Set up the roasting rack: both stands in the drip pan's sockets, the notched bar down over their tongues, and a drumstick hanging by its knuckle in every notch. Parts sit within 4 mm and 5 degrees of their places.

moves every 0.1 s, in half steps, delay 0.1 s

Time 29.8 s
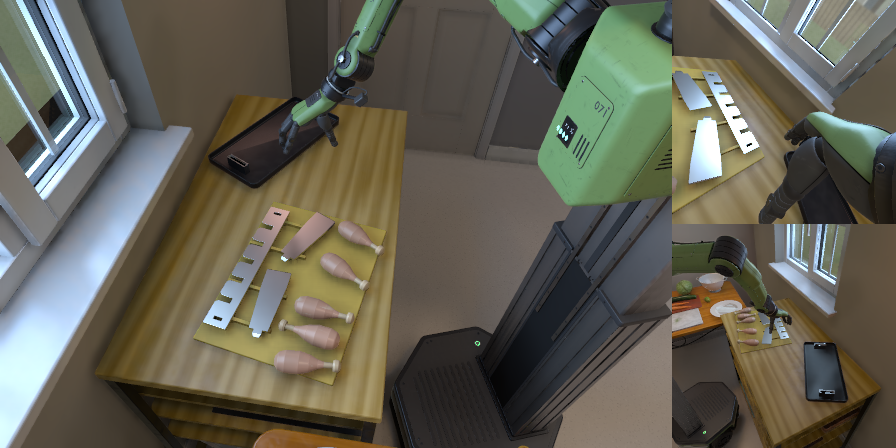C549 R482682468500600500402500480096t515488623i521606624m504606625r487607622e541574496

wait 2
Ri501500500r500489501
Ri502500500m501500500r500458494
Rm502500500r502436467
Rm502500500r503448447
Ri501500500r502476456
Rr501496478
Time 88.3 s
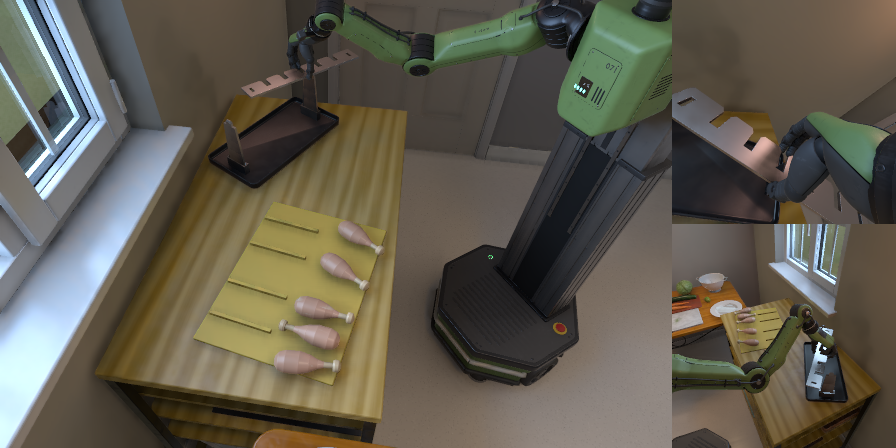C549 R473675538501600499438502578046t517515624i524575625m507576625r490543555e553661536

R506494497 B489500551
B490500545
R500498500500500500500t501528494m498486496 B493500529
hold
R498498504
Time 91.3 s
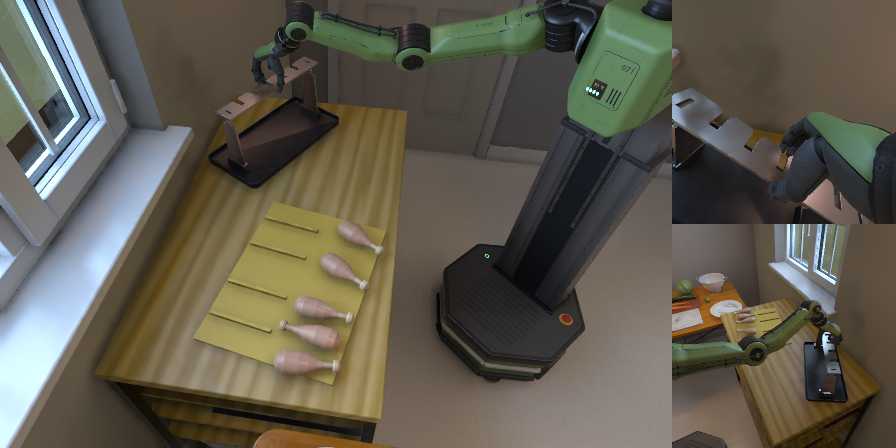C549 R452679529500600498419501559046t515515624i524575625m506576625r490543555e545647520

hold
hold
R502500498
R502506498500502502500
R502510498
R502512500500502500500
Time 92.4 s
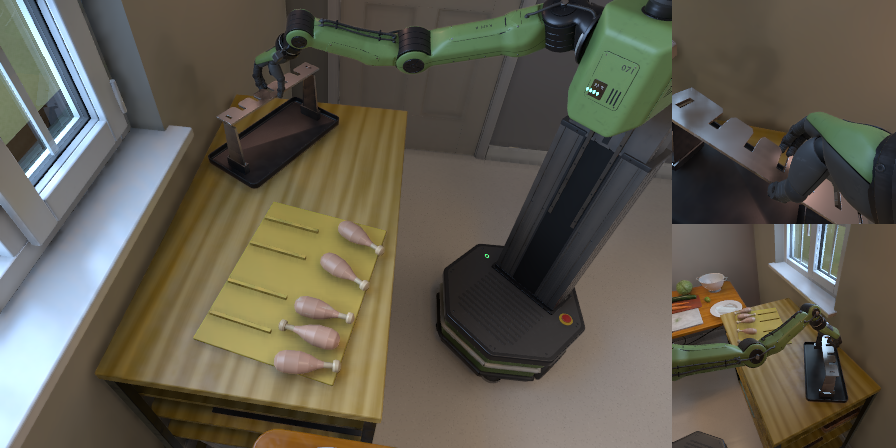C549 R452684529500600498420501561046t515515624i524575625m506576625r490543555e545649520

R502510500500500500500
R500510500
R500510498
R502506498
R502502500
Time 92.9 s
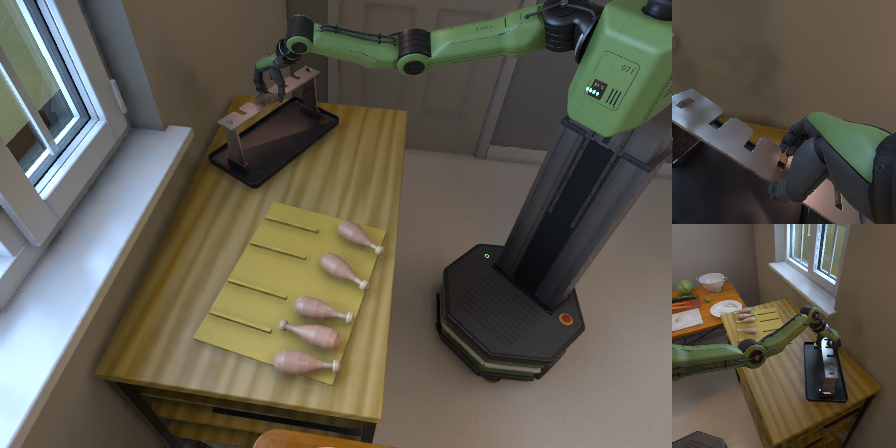C549 R452687529500600498421501561046t515515624i524575625m506576625r490543555e546650520

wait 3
R500500498t501514498i500494499m499493498
Rt499500500i500499500m500499500
Rt500499500i500502500m500501500
Rt500498500i500503500m500503500
Rt500497500i500504500m500504500
Rt500493500i500508500m500508500r500499503
Ri500509500m500508500r500498506
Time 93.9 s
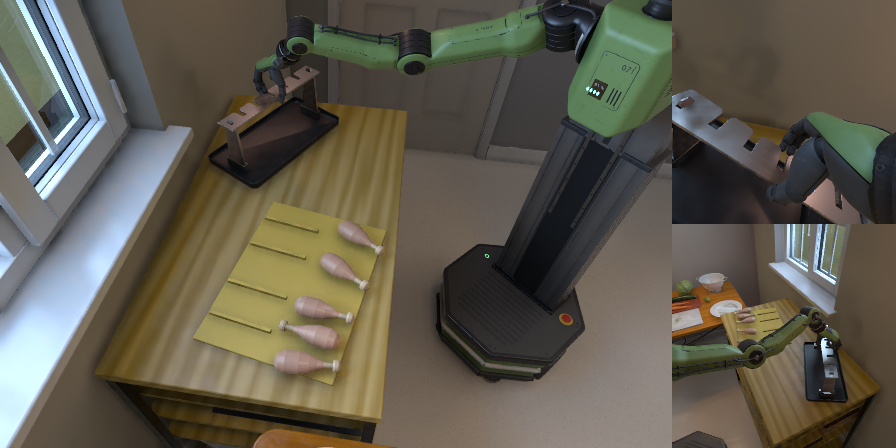C549 R452687529500600498421501561054t515511624i523579625m507581625r490543555e546651520

Rt500496500m500505500r500498508
Rt500499500i500503500r500498506
Rt500501500r500499505
hold
hold
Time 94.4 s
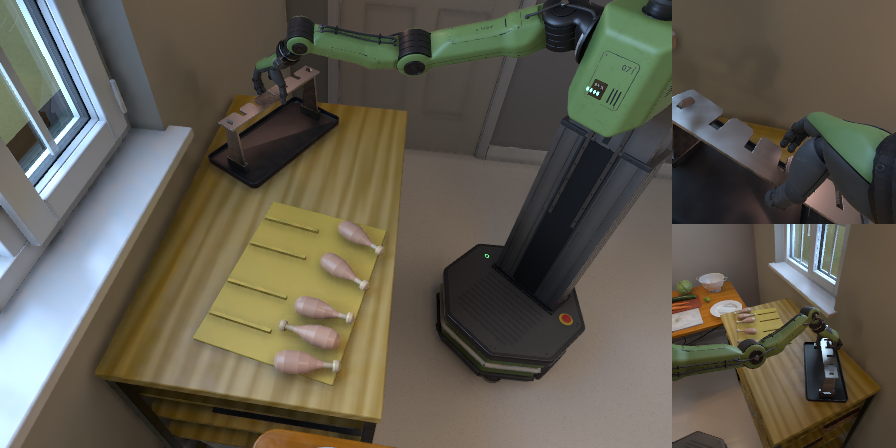C549 R452687529500600498421501561066t515506625i523587625m507587625r490540564e546651520

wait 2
R500494500
R500486500
R502476500
R502470500
R500472500
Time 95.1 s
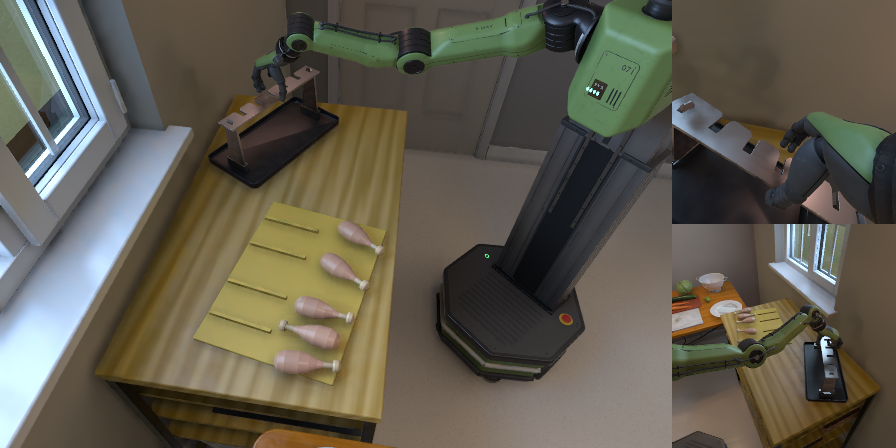C549 R452685529500600498421501561065t515507625i523587625m507587625r490540566e545650520

R500480500
R500488500500500500500
hold
R500498500
hold
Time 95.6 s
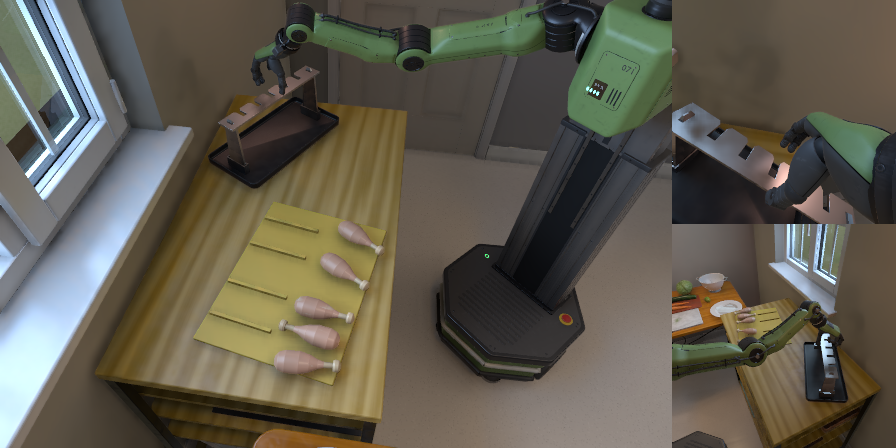C549 R452680529500600498420501560065t515507625i523587625m507587625r490540566e545648520

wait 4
R500502500
hold
hold
hold
Ri500501500m499499500
Rt500496501i498506501m499487496
Rt500489500i495512500m498466479
Rt500484499i494516499m500461461
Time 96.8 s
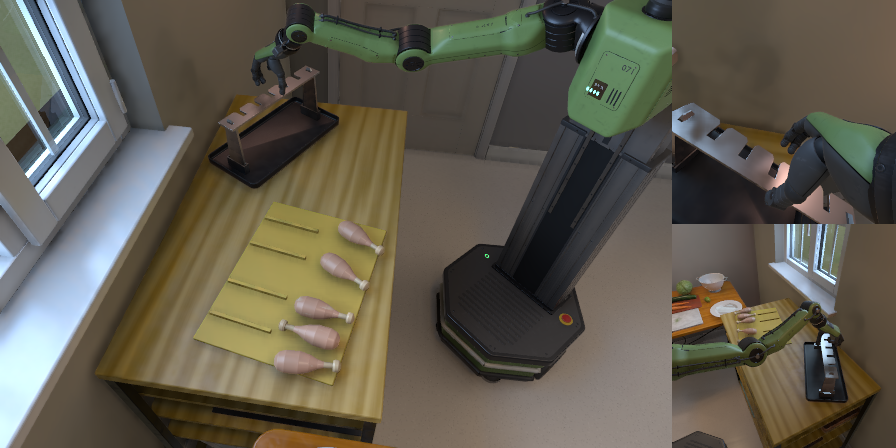C549 R452680529500600498420501560065t515505625i522591626m506579623r490540566e545648520

Rt500485498i494512498m501472459
Ri496507498
hold
Rm500499494
Rm500500495
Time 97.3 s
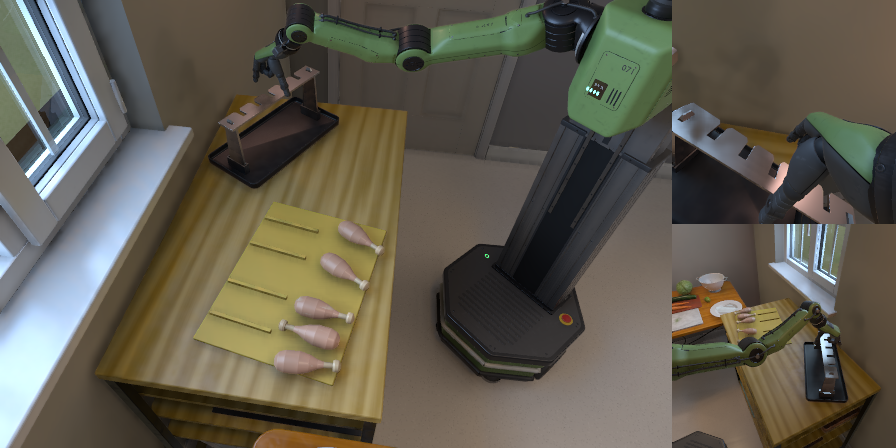C549 R452680529500600498420501560071t515488623i515604624m506544579r490540566e545648520

R503496488500498500500t500508501i500492501
R508494471502494498500t500511501i500488501
R515494447506486499500t500513501i500489500
R524492420508478497500t500512500
R532494405508474497500t500512500i500492499
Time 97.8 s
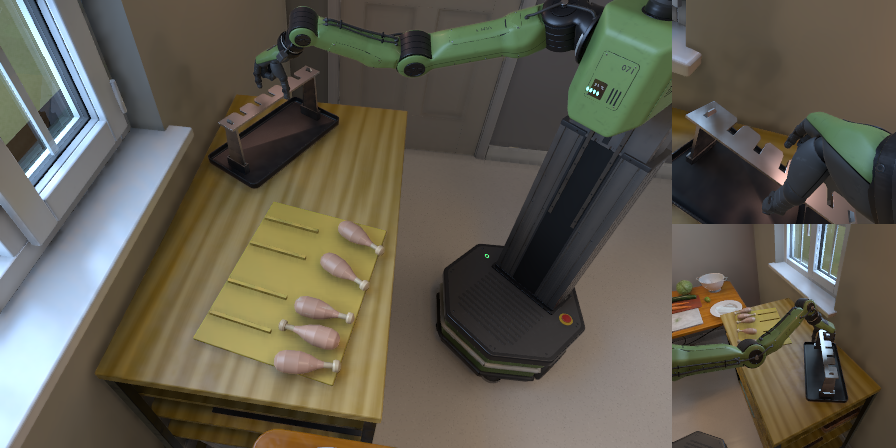C549 R455679521501600501416500554052t515500624i515591626m506544574r490540566e546651519

R536500404508472499500t500513500i500488500
R538508406506472499500t500513500i500487500
R540514406506470499500t500511500i500488500
R544518407504470499500t500509500i500495500
R546522409504470499500t500501500i500495500
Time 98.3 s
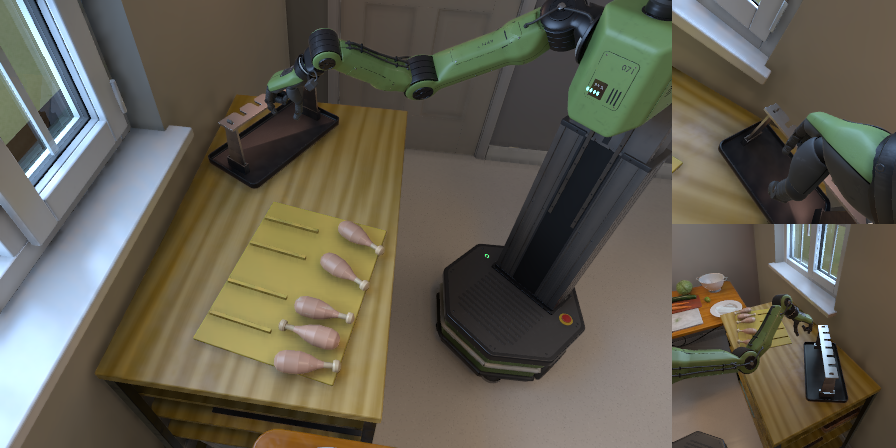C549 R466681495500600509404497529026t515518624i515575625m506544574r490540566e550663512

R547524411504470499500t500502500i500496500
R549526413502468498500t500500499i500498500
R551528414502468500500t501510498i501491498m500500498r500500499
R553528416500468500500t500502500i500498500m501500500r500500501
R555530416500468498500t501510499i501489498m500500499r500500499
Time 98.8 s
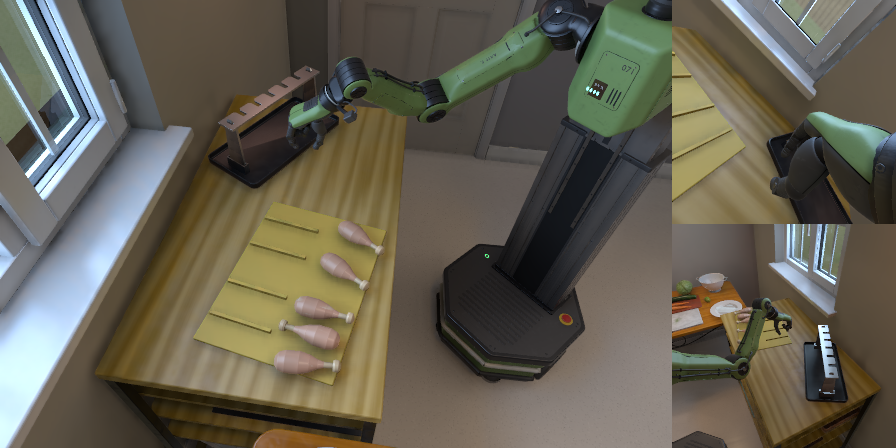C549 R480688472497599511400497499017t515524623i516568625m506543573r490540565e558676505

R557530418500468498500t499497501i499503501m500500501r500500501
R559530419498468500500i499504501
R561530419498466500500t499495501
R560530421500466500500
R562530423498466500500
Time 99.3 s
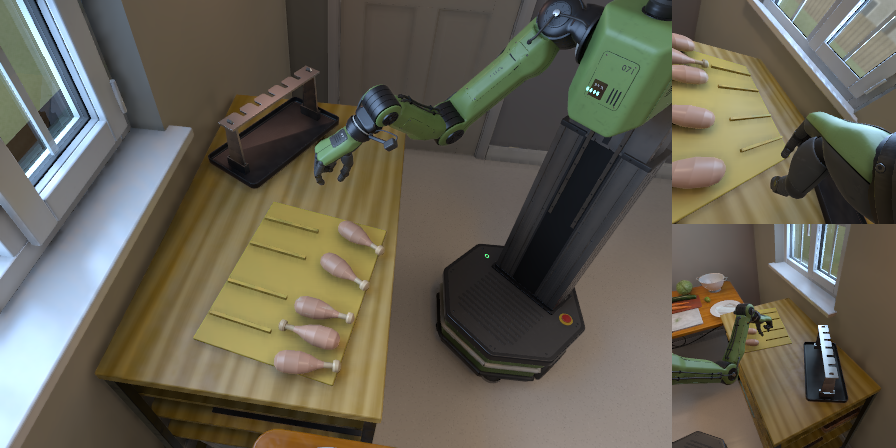C549 R494695453494599510404497471019t515523624i515570626m506543574r490540566e568686496

R564532423498466500500
R564532423498466500500
R564532425498466500500
R563534429500466500500
R558532437500466502500
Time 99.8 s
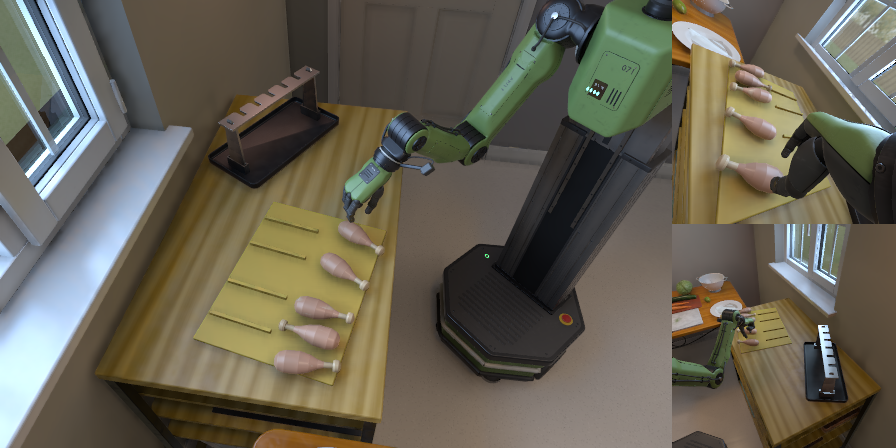C549 R512704433491599507419497442020t515523624i515571626m506543574r490540566e582694485

R549528446501470504500
R537522460502478502500
R523514477500486502500
R512508487
R505502495500498500500
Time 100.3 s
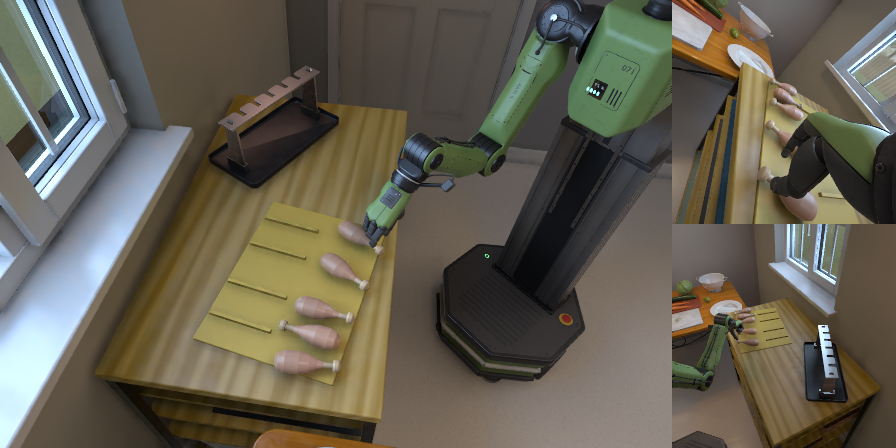C549 R523711420487599505435495424020t515523624i515571626m506543574r490540566e593698479

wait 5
R502500500
hold
hold
hold
R500510502
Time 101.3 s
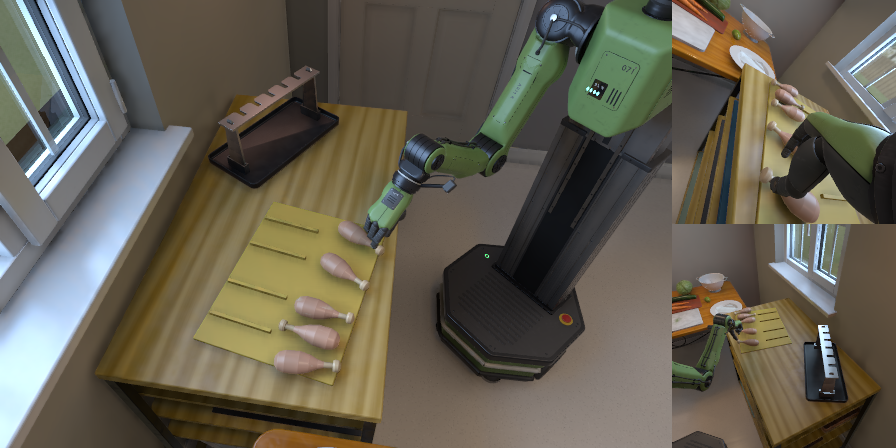C549 R524711420487599505436495424020t515523624i515571626m506543574r490540566e593698478

R502522502
R502534502
R500538502
R500532502
R500522500
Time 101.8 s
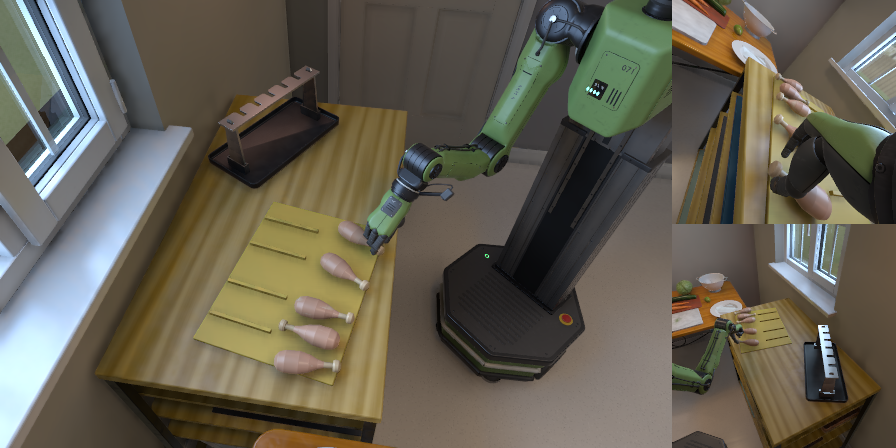C549 R524719420487599505436496424020t515523624i515571626m506543574r490540566e595699480

R500512500
R500506500
hold
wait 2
Rt500506500i500494500
hold
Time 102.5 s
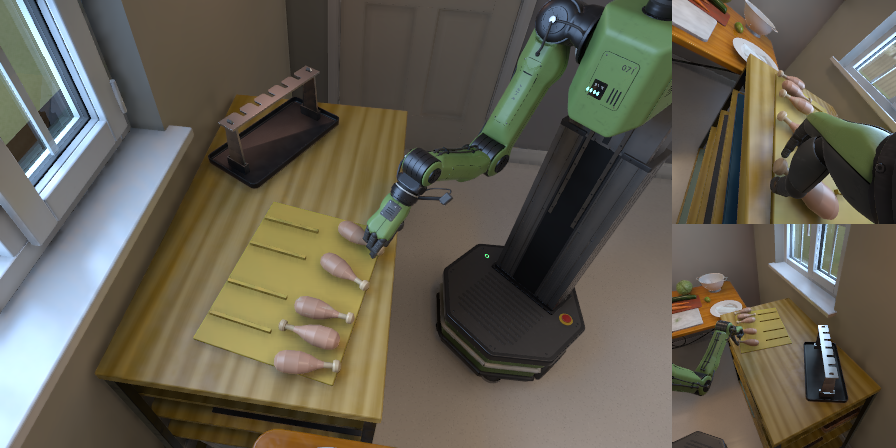C549 R524721420487599505436495424020t515523624i515571626m506543574r490540566e596700481

Rt500506500i500493500
Rt500505500i500493500
Rt500500499i500497500
Rt501504499i501494498m500500499r500500499
Rt501508498i502492497m500500497r500500497
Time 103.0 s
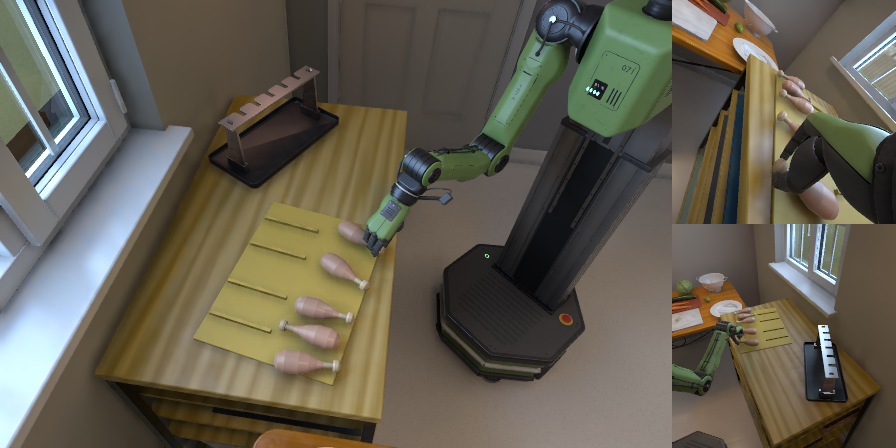C549 R524721420487599505436495424011t515528625i515564626m506543574r490540566e596700481

Ri501493498
Rt501510498m500500497r500500497
Rt500509498m500500497r500500497
Ri501492498m500500497
Rm500500497r500500497
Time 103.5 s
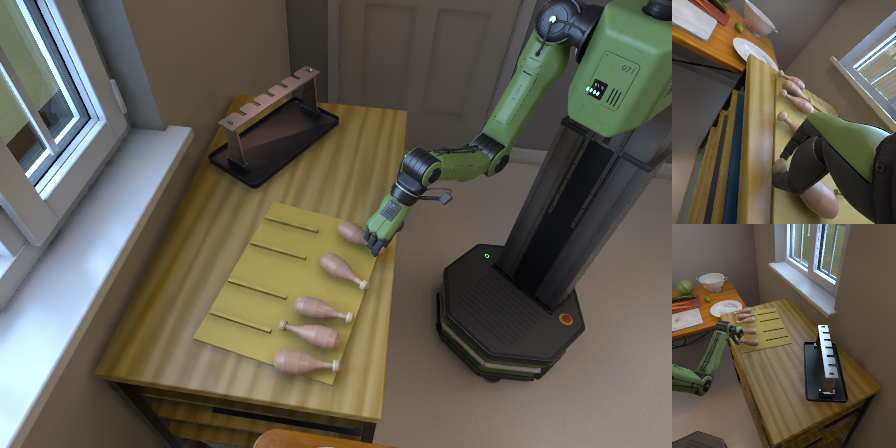C549 R524721420487599505436495424010t515529624i515564626m507544570r490540562e596700481

hold
R500494500t501507498m500500497r500501498
R500484502502498500500
R496470503
R491458507502500502500t501508498m500501499r500501499
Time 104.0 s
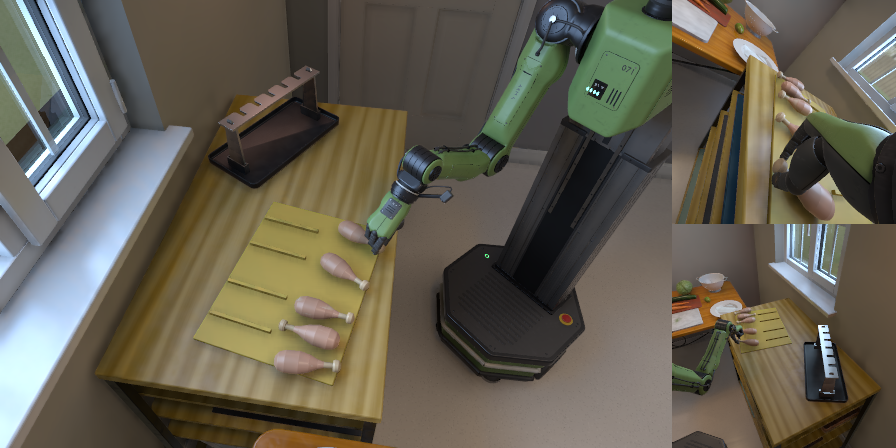C549 R524719421487599506436496423010t515529624i515563626m507544566r490541559e596700481

R486450512503500504500
R482448516505500505500
R480452518505500505500
R480462518503500504500
R484472514503500504500
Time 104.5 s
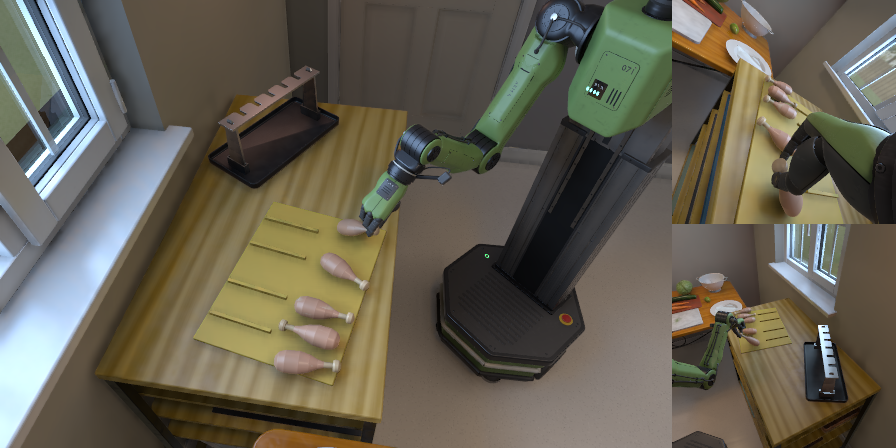C549 R519706424483598509436496423011t516529624i515563626m507545565r490542558e590696480

R489482511504500502500
R493488505502500502500
hold
hold
R500500502
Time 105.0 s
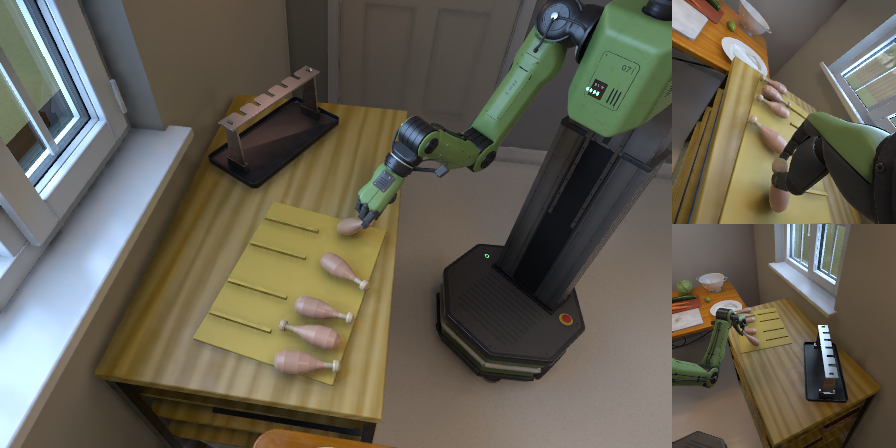C549 R517702426481597511436496423010t516529624i515563626m507545565r490542558e586695480

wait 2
R498490502498504498500t499510498i501490497
R494478503498508498500t500516496i502484495
R491462507499510496500t501520494i504480493m500500499r500501499
R491454509497516494500
R489460505489522493500t501521493i503479492m500500498r500501498
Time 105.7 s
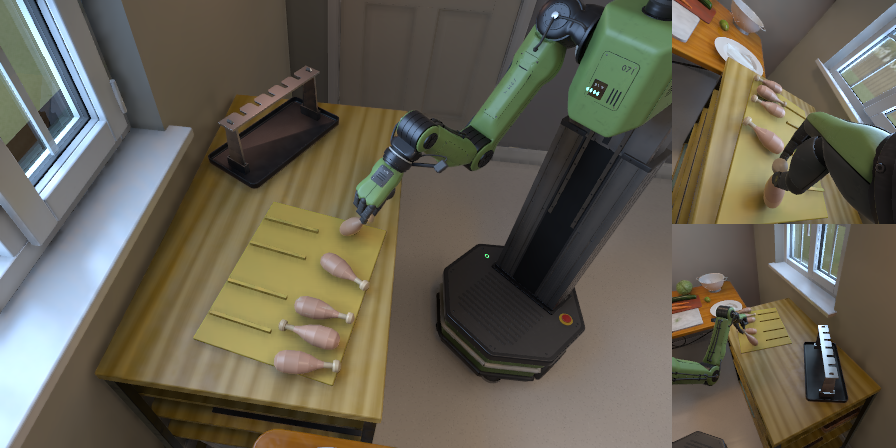C549 R516699427483598511433496426009t515529624i515563626m507545565r490542558e584693479

R488472502483528492500t502521493
R488478502481530494500
R485478504478530495500
R485480504478530495500
R485478504478530495500
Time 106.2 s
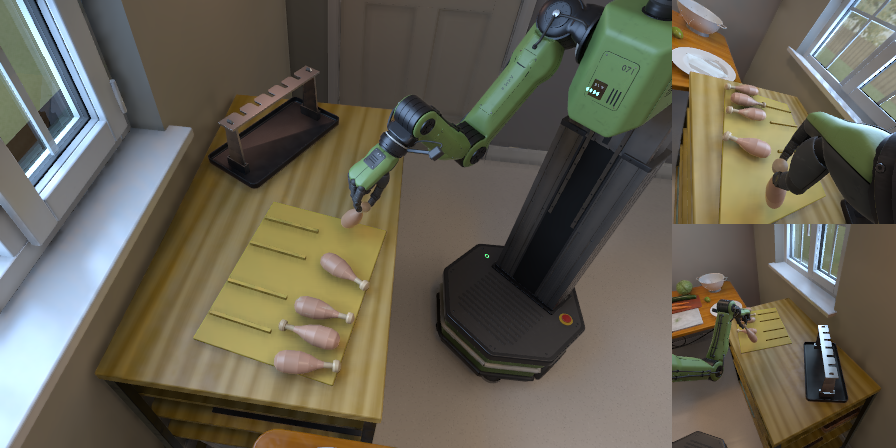C549 R513690427492600498416492447009t515530624i515562625m507545563r490543556e579690480

R481476508478530495500
R479476509478530495500
R474476511478530495500
R472474515480530496500
R467472520480532496500
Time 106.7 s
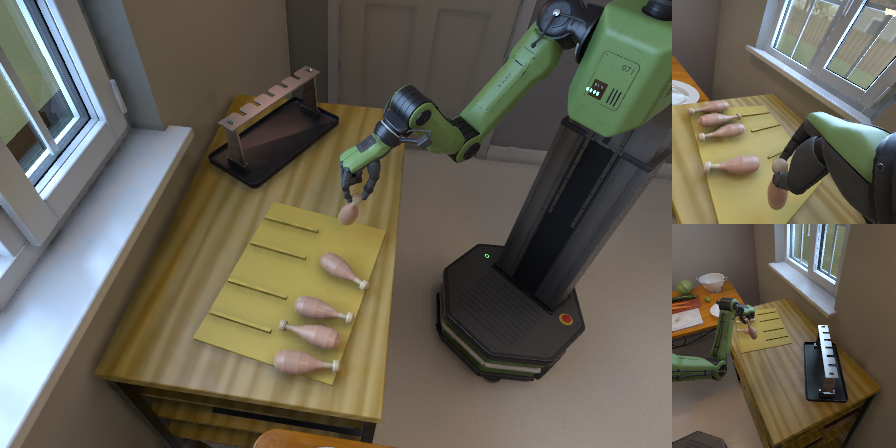C549 R508684428494598479404488475009t515530624i515562625m507545563r490543556e575688482

R463470524480532498500
R458468529480532500500
R453466536482534500500
R446464546484534500500
R441460553486534500500
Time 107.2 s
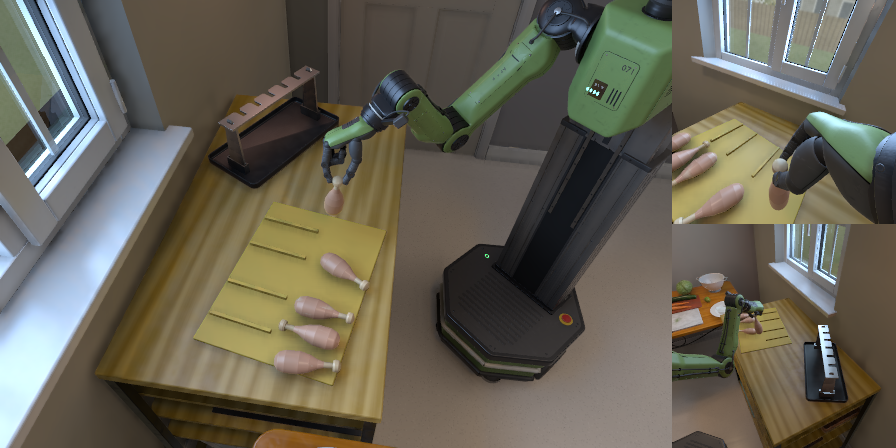C549 R496675435488592463401490508009t515530624i515562625m507545563r490543556e568684487

R436458563488534500500
R433458570490534501500
R436458577492534501500
R439460583494532501500
R441462585496530501500
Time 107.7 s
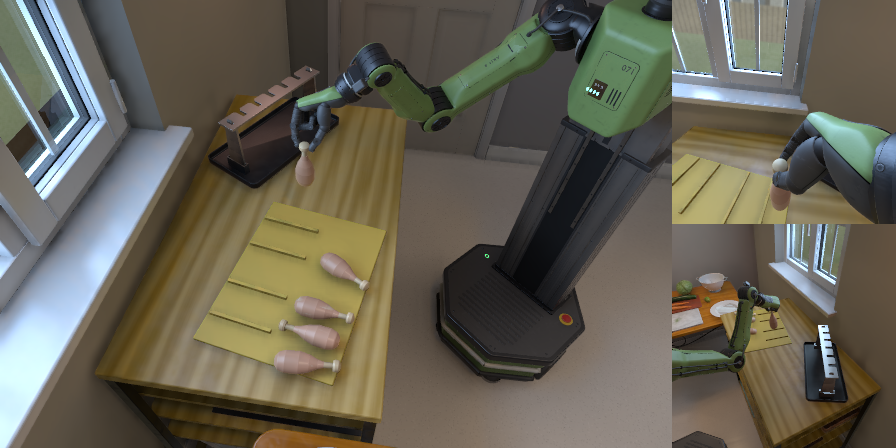C549 R478664451475588459409493540009t514530624i515562625m507545563r490543556e557674495

R445462588498528502500
R448464590498526502500
R452468593498526502500
R458470598500524502500
R462472598500524502500
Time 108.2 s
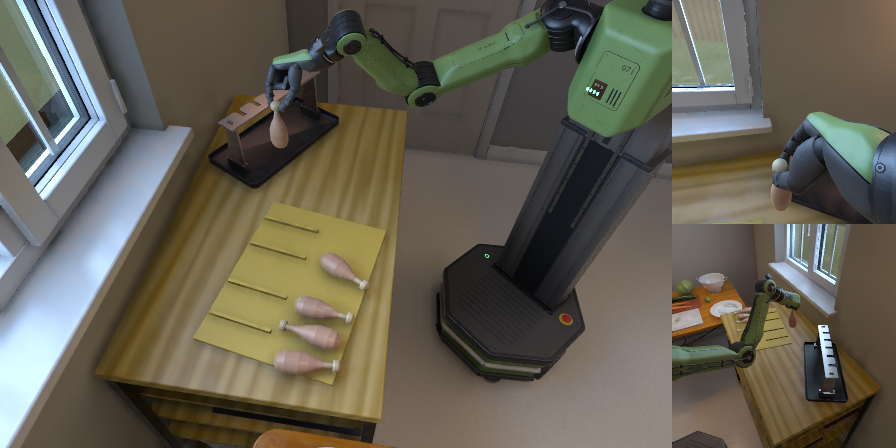C549 R462654475464586464422494563009t514530624i515562625m507545563r490543556e549662505

R463474600500524504500
R467476601500524504500
R471480603500522504500t504521493i504480493
R475482604500522504500
R479488606500522504500
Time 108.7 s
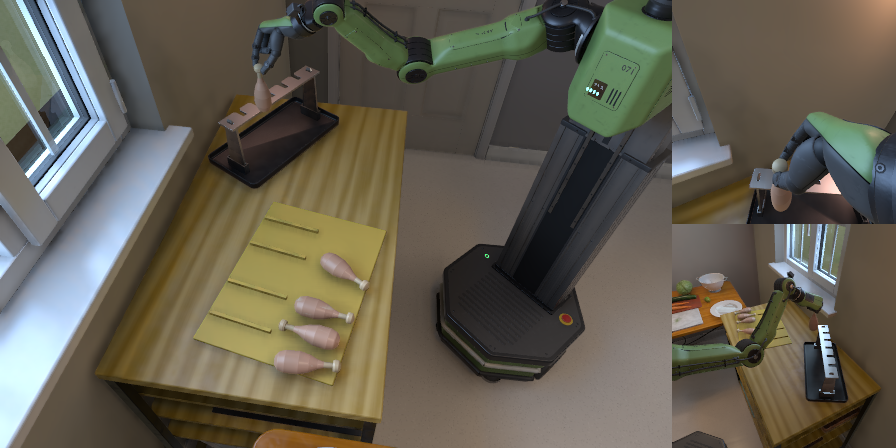C549 R452648500456585471436494577009t514530624i515562625m507545563r490543556e546653517

R483494607499522506500
R489502607499524506500
R493512606499524506500
R500530601500526504500
R509548592500528500500
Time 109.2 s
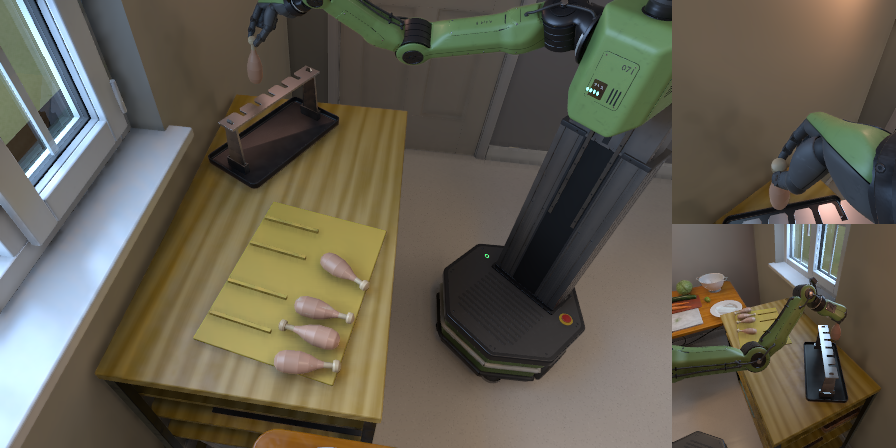C549 R445647533446582481457492590009t516530624i518562626m507545563r490543556e546647529

R518564579500528498500
R528578566499530496500
R535586555497532494500
R539586545497530494500
R540580535499528496500
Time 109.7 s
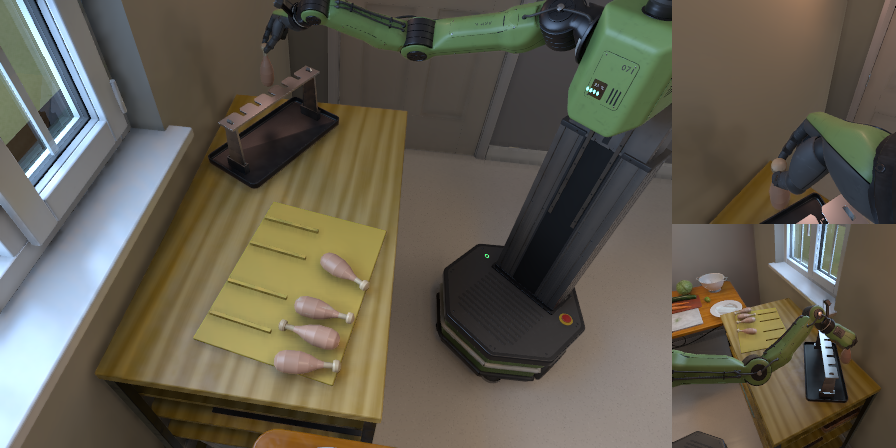C549 R450666554445583495483495598009t516530624i518562626m507545563r490543556e551652538

R539568525498526498500
R529546514498518498500
R519526506500512500500
R510512501t504521493i501480492
hold
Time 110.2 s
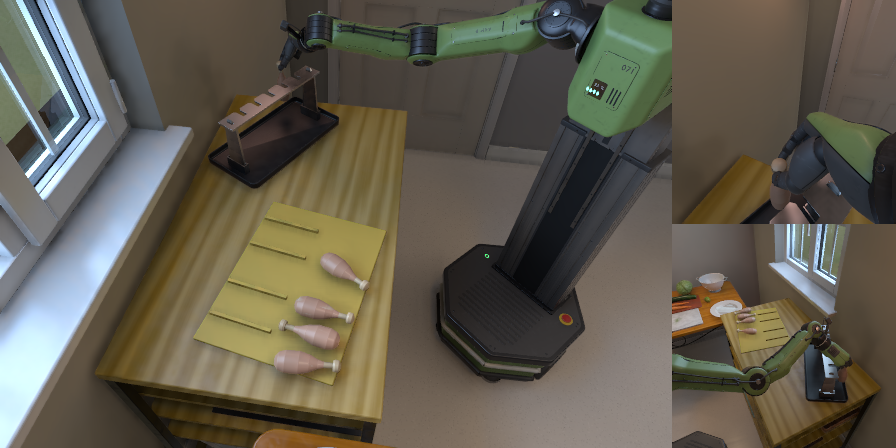C549 R458682561447584505503496600009t516530624i518562626m507545563r490543556e556658542

hold
R507498491496506498500
R516498484494510497500
R523498479494514499500
R527498477494516499500
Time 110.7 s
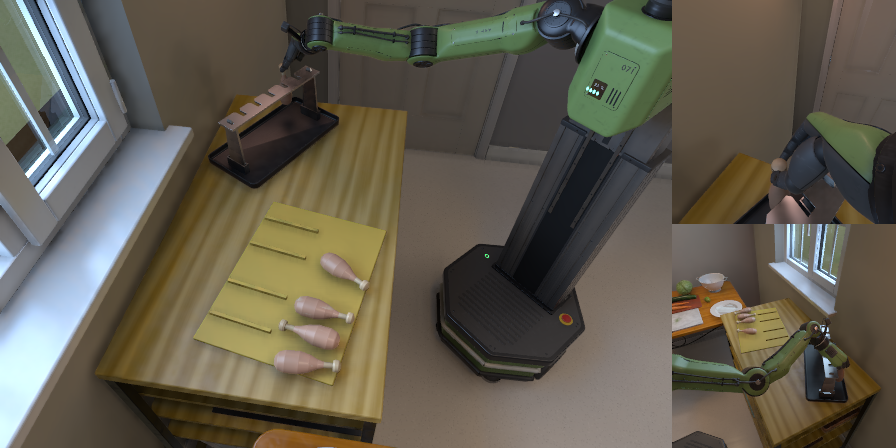C549 R460683559448585506508498600009t517530624i515562625m507545563r490543556e556658542

R525498481496512500500
R520500484500506500500
R518500484500504500500
R518498484500506500500
R520498482500506500500t500521493i503481493
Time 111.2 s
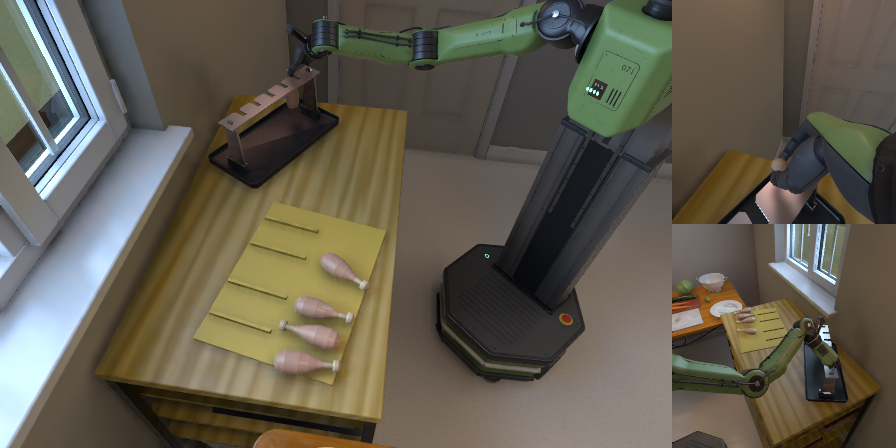C549 R466683554448585509517500598009t518530624i515562625m507545563r490543556e557661542

R520500482500504500500
R516502486500504500500
R511504491
hold
R502502498
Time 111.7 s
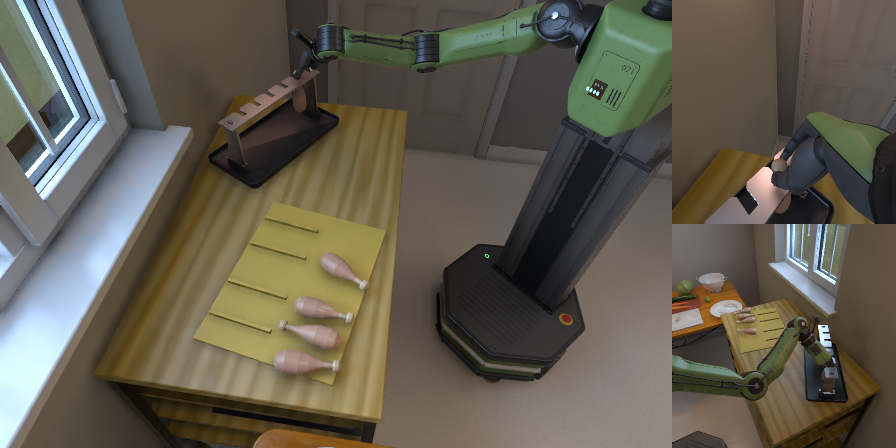C549 R471683551448585511522500598009t516530624i515562625m507545563r490543556e558663542

hold
R500500500
hold
hold
Rt501516495i503485495
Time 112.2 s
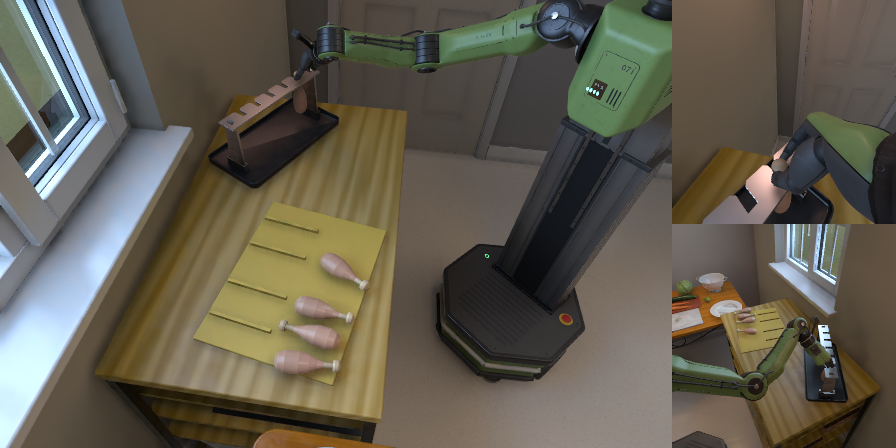C549 R471684551449585511522500598009t516530624i515562625m507545563r490543556e558663542

Rt500505499i501495499
Rt500499500i500501500
Rt500498500i499502500
Rt500497500i499503500
Rt501496500i500503500
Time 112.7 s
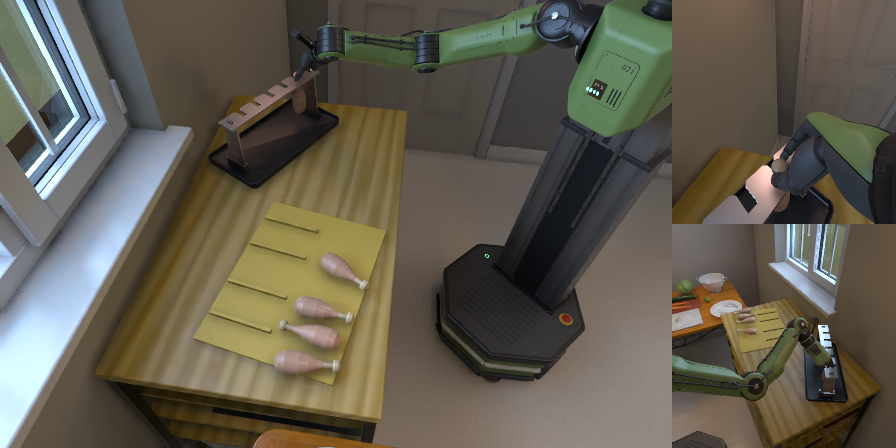C549 R471684551449585511522500598011t516528625i515564626m507545563r490543556e558663542

Rt500495500i500506500m500499505r500498504
Rt499496500m500499504r500499505
Rt499498500m500500506r500499505
Rm499500506r500499506
Rm499500506
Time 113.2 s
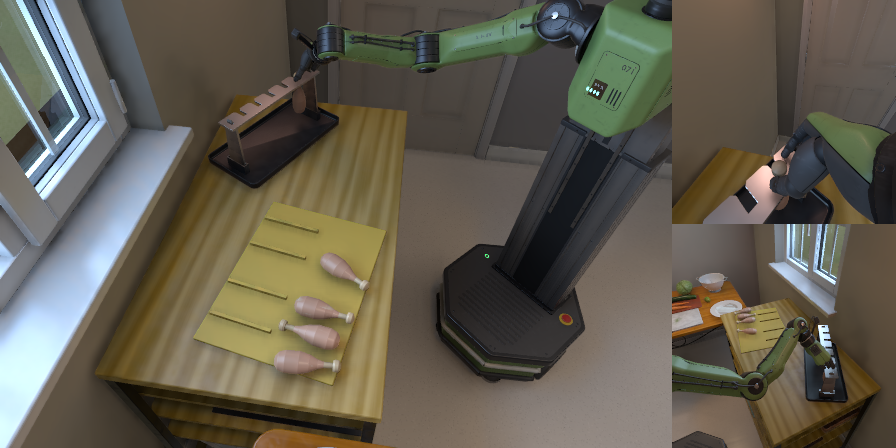C549 R471684551449585511522500598019t516523625i515570626m507544567r490542560e558663542

Rm500500502r500499504
Rm500500502
Rm500500502
hold
hold
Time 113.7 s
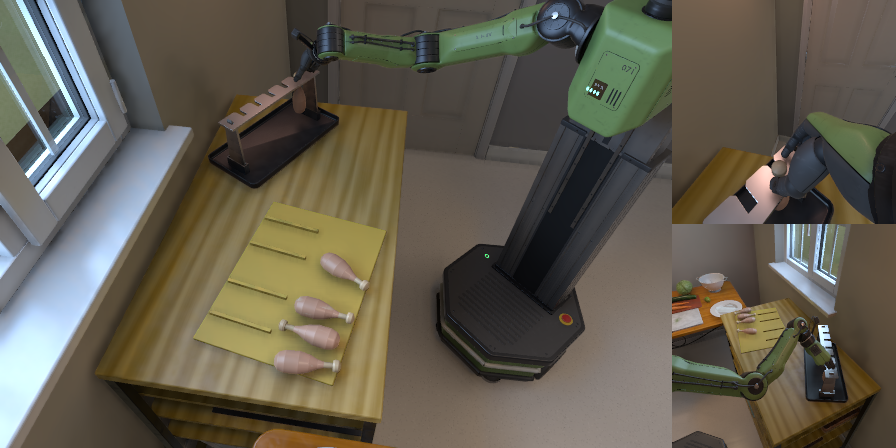C549 R471684551449585511522500598020t515522625i515571626m506543574r490540566e558663542

hold
R502488500
R502476498500500498500
R504468484500494498500
R504468466502484496500
R504478448505474495500
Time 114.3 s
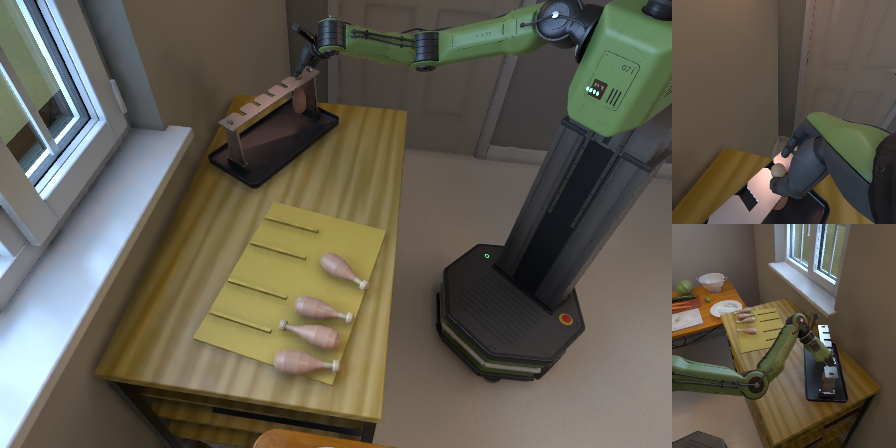C549 R471678548449586510518500598020t515522625i515571626m506543574r490540566e558662542

R504490432505466493500
R505498426505464493500
R505502424505462493500
R507506424505462495500
R507508424505464495500
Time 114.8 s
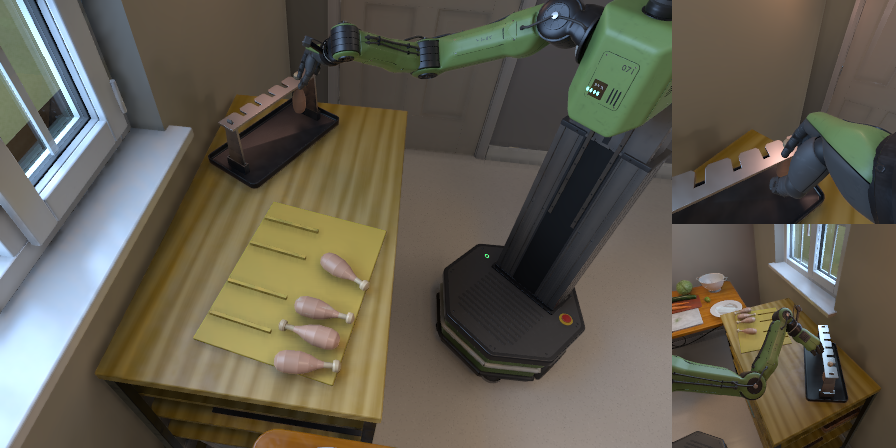C549 R473677529454589499485494599020t515522625i515571626m506543574r490540566e558665539

R509508425505464495500
R510510423505462495500
R510512423505462495500
R512512423505462495500
R514514423505462495500
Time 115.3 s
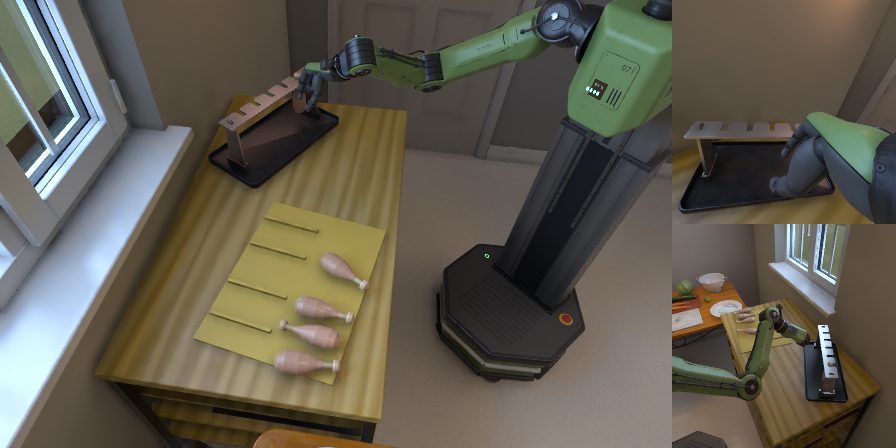C549 R477680508461591488452491587020t515522625i515571626m506543574r490540566e560672533

R514516423505464495500
R514516421505464495500
R516516421505462495500
R516516419504462497500
R518518420504464497500
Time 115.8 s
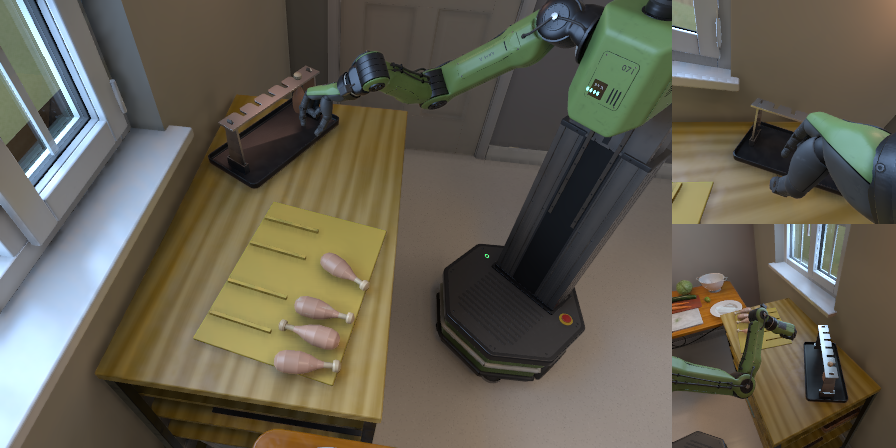C549 R482684487472594481424490564020t515522625i515571626m506543574r490540566e563679524

R518518420504464497500
R518518420506462497500
R520518418506462497500
R523520416506462499500
R523520416506464499500
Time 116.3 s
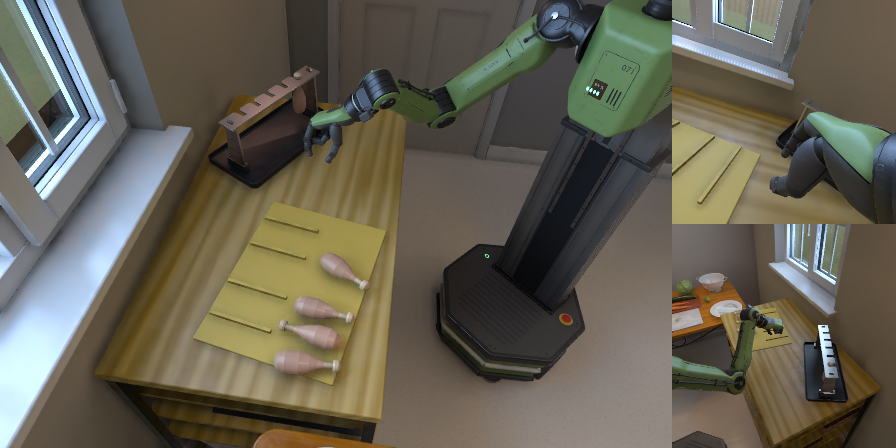C549 R488689465482596478406490532020t515522625i515571626m506543574r490540566e566685511

R523520416506464499500
R525520414506464499500
R525522414506464499500
R527522415508462499500
R527520415508462501500
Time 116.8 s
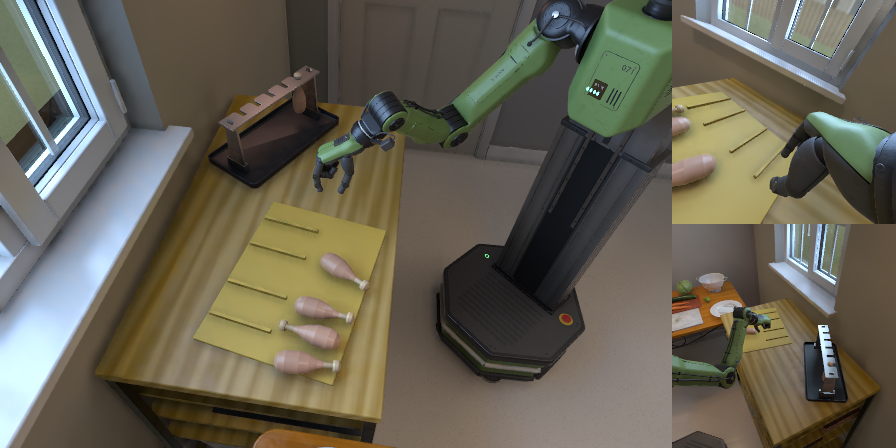C549 R495695443491597480401490497020t515522625i515571626m506543574r490540566e572689496

R529520415508464501500
R531522415508464499500
R531522415508464501500
R530522417508464503500
R530522419510464501500
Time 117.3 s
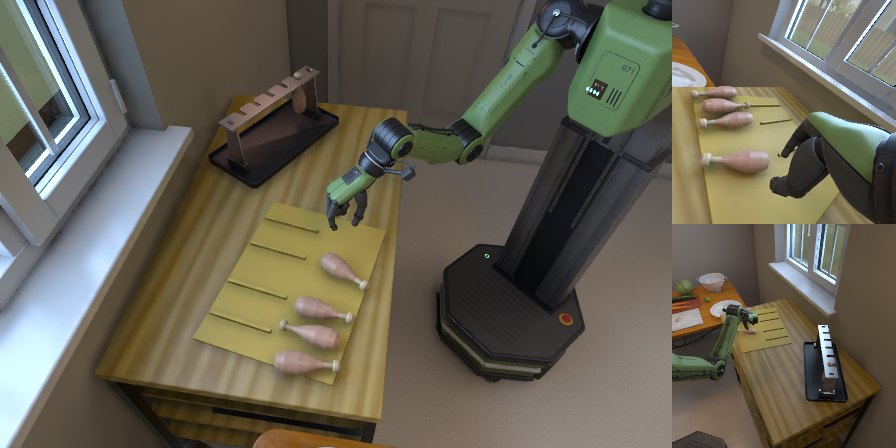C549 R503702420496599486408491462020t515522625i515571626m506543574r490540566e577689480

R530520421510464503500
R531522425512464503500
R531522431512464503500
R525520443509468505500
R520518454507474505500
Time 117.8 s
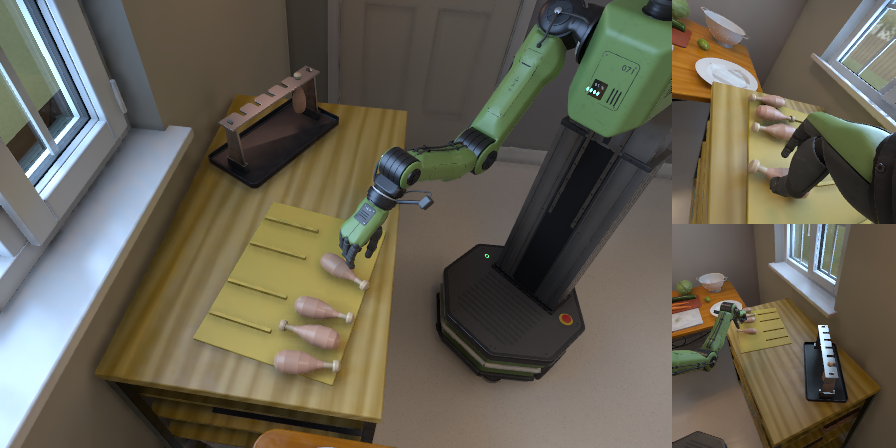C549 R511707402497600495425494435020t515522625i515571626m506543574r490540566e581685467

R516512470506482503500
R508506483504490502500
hold
R502502498500498500500
hold
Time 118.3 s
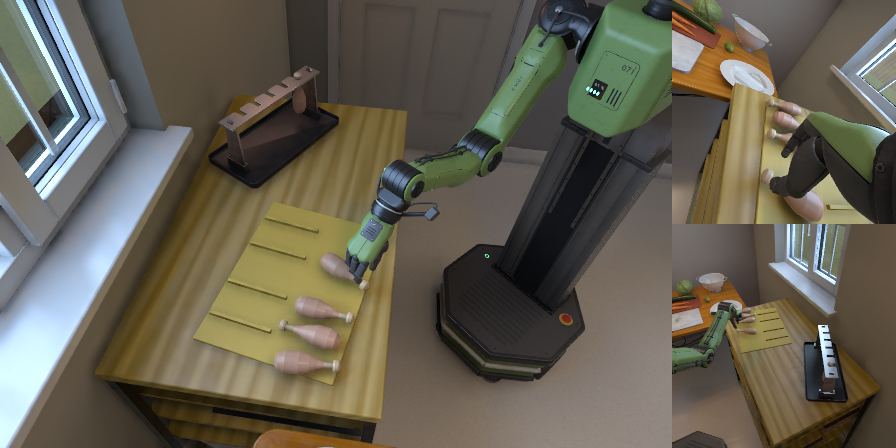C549 R514710395494600499436496424020t515522625i515571626m506543574r490540566e582683462

hold
R500512500500500500500
R500526502
R500536502
R500538500502498502500
R500532500
